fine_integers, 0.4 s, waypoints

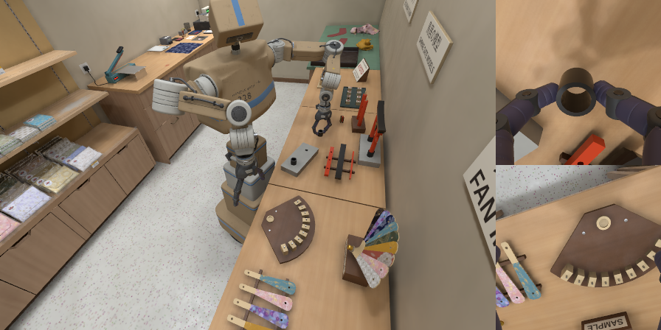R 399 -390 251, 0 0 -100, 0 100 0, 126, tips 0 -74 146, 0 74 147. L 338 282 65, 0 0 -100, 57 82 0, 24, tips 0 19 145, 0 -22 146. Base. Camera 789 -749 885, -52 49 -70, 75 66 -10
39911,-38986,25063,-6,-31400,5,12610,0,-7439,14612,0,7363,14674,33790,28228,6510,9394,29936,37,2428,0,1906,14549,0,-2182,14590,0,0,0

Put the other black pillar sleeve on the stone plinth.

39940,-39158,24986,-4,-31405,-9,12610,0,-7436,14613,0,7360,14675,33663,17280,7306,8197,30300,-36,928,0,457,13966,0,68,13710,-2,4,3
